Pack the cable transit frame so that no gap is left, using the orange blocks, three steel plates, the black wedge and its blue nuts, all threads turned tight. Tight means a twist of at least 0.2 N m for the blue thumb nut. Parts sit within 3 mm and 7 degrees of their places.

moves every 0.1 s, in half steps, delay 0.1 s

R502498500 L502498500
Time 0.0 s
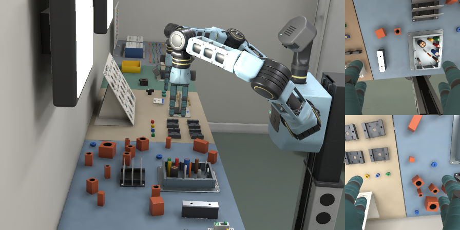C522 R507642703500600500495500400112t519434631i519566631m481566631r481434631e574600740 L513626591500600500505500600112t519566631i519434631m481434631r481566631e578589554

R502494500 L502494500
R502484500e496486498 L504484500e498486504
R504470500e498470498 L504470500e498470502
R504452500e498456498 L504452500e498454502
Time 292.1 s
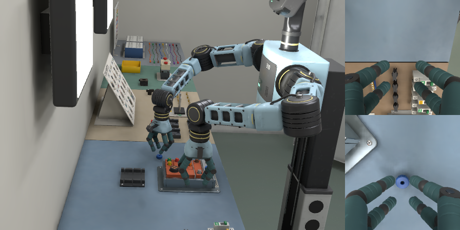C522 R499702665500600500417501555020t518482631i519518631m481518631r481482631e542616722 L529670550500600500600500506037t519527631i519474631m481473631r481526631e587596503

R502546498t500506500i500495500m500495500r500505500
R502530500500498502500
Rt500506500i500495500m500495500r500505500
Rt500506500i500495500m500495500r500505500
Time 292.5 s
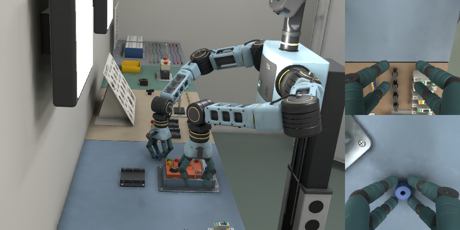C522 R499709664500600501416500554012t518487631i519515631m481514631r481486631e541620719 L529670550500600500600500506037t519527631i519474631m481473631r481526631e587596503

Rt500506500i500495500m500495500r500505500
R502500500t500506500i500495500m500495500r500505500
Rt500505500i500495500m500495500r500505500
Ri500495500m500495500r500505500
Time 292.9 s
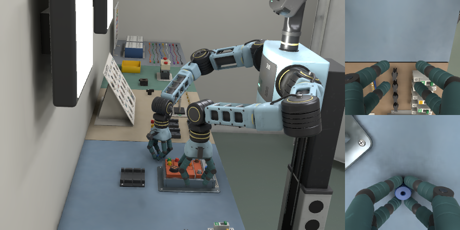C522 R499709664500600500416500554000t518494632i519509631m481509631r481492631e541620719 L529670550500600500600500506037t519527631i519474631m481473631r481526631e587596503

Rt500502499i500499499m500498499r500502499
Rt500507497i500490496m500491496r500509496
Rt500511494i500484492m500484492r500516492
Rt500514492i500479489m500480489r500520489
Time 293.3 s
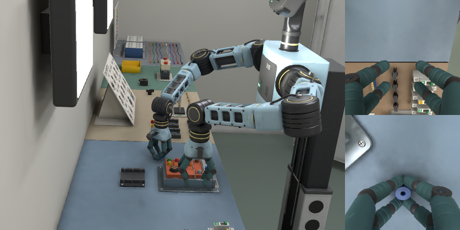C522 R499709664500600500416500554000t518496631i519508631m481507631r481494631e541620719 L529670550500600500600500506037t519527631i519474631m481473631r481526631e587596503

R502496502t500513493m500481490r500519490
R502474502m500484491r500516491
R502450500i500483491
R508422497t500507497i500488494m500489495r500510495
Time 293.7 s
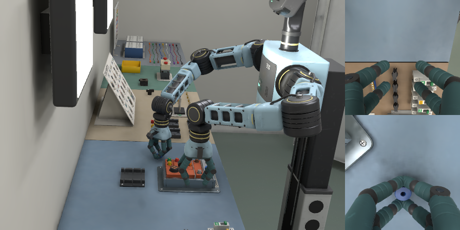C522 R499707664500600500416500554000t519498630i519505630m481504630r481497630e541620719 L529670550500600500600500506037t519527631i519474631m481473631r481526631e587596503

R514406493500498500500
R527412486500486500500t500508496i500486493m500487493r500512493
R538426476500468500500t500509495i500484492m500486492r500514492
R550446467500446498500t500511494i500483490m500484491r500516491e494472500
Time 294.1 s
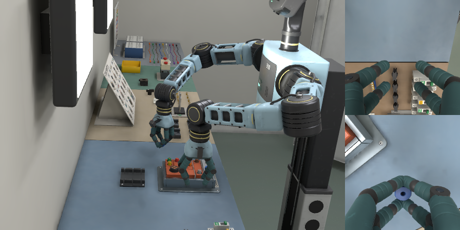C522 R502693663499600500414499550000t519498630i519505630m481504630r481497630e542614723 L529670550500600500600500506037t519527631i519474631m481473631r481526631e587596503

R559462460500430498500
R569478452500420498500
R575488449500416498500i500482490
R580494445500414498500
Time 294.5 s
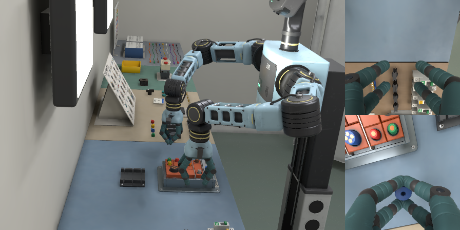C522 R511687656499600500401499513000t519498630i519506630m481504630r481497630e541610723 L529670550500600500600500506037t519527631i519474631m481473631r481526631e587596503

R582494445500414498500
R582494443500414500500
R582496445500416500500
R584496445500416498500
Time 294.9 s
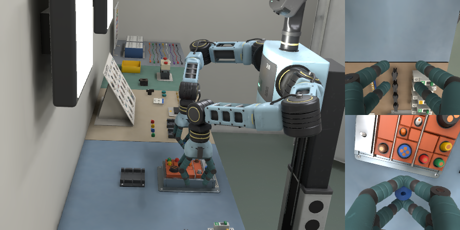C522 R525686646499600500407500463000t519498630i519506630m481504630r481497630e539610719 L529670550500600500600500506037t519527631i519474631m481473631r481526631e587596503

R584496445498416498500
R582496445498416498500
R577500449498418498500
R561512460500438500500
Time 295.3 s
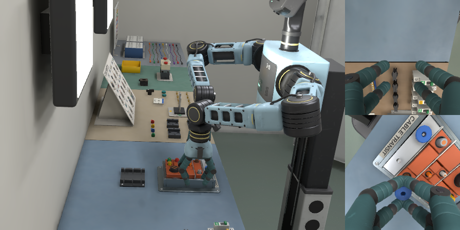C522 R538686636500600500436500423000t519498630i519506630m481504630r481497630e535610711 L529670550500600500600500506037t519527631i519474631m481473631r481526631e587596503

R540522474500460500500
R521522489
R508512499
hold
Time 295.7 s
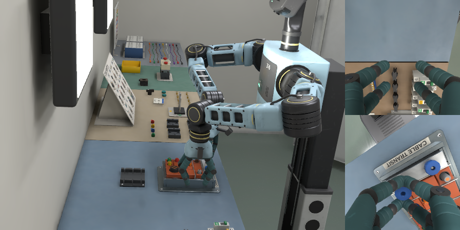C522 R545689632500600500456500410000t519498630i519506630m481504630r481497630e533612704 L529670550500600500600500506037t519527631i519474631m481473631r481526631e587596503

hold
hold
hold
R502502502
R502504502
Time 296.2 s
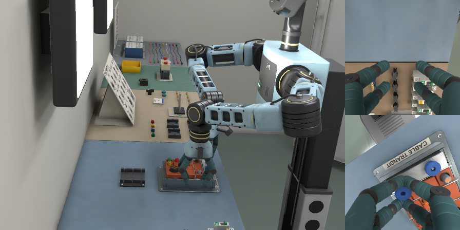C522 R545689632500600500455500410000t519498630i519506630m481504630r481497630e533612704 L529670550500600500600500506037t519527631i519474631m481473631r481526631e587596503

R502508504
R504508504
R504510504
R504510502
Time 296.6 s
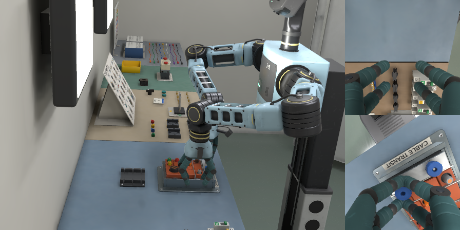C522 R545690632500600500455500410000t519498630i519506630m481504630r481497630e533613704 L529670550500600500600500506037t519527631i519474631m481473631r481526631e587596503

R502512502
R502512502
R502512502
R502510502
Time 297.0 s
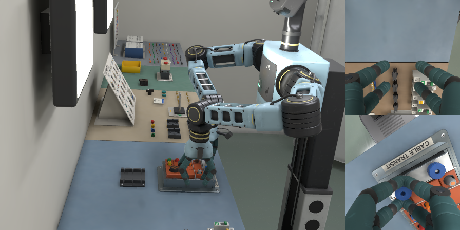C522 R545692632500600500455500410000t519498630i519506630m481504630r481497630e533614704 L529670550500600500600500506037t519527631i519474631m481473631r481526631e587596503

R502510502
R502512502
R502510502
Rt499510495
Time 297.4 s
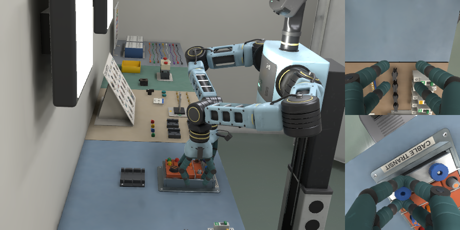C522 R545694632500600500455500411000t519498630i519506630m481504630r481496630e534614703 L529670550500600500600500506037t519527631i519474631m481473631r481526631e587596503

hold
hold
R502502500500530500500
R504502500500564500500
R504500502500598500500
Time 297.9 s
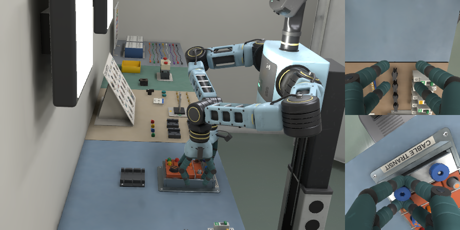C522 R545695632500600500453500412000t519497630i519507631m481503630r481496630e534615703 L529670550500600500600500506037t519527631i519474631m481473631r481526631e587596503

R504500502498620500500
R504500502498632500500
R502500500500636500500
R502500500500636500500
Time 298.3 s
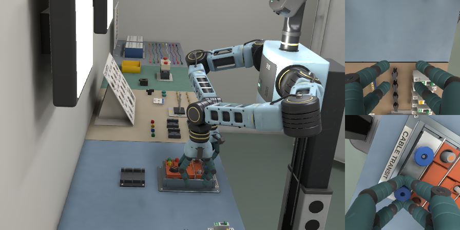C522 R545695632500600500410500457000t519497630i519507631m481504630r481497630e535619705 L529670550500600500600500506037t519527631i519474631m481473631r481526631e587596503

R502500500500636502500
R502500502500636502500t500512493
R502500502500636502500t500512494
R502500502500636500500
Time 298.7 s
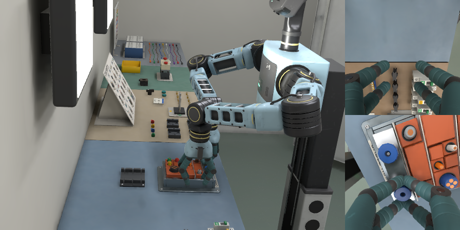C522 R545695632500600500406500534000t519497630i519507631m481505630r481498629e538625707 L529670550500600500600500506037t519527631i519474631m481473631r481526631e587596503

R502500502500636500500t499512494
R502500502500638500500
R502500502500638502500m500482490
R502500502500636502500
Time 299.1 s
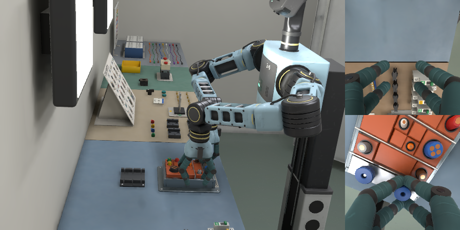C522 R545695632500600500458500591000t519497630i519507631m481505631r481498629e541631708 L529670550500600500600500506037t519527631i519474631m481473631r481526631e587596503

R502500502500636502500
R502500502500636500500
R502500502500636500500
R504500502500636500500
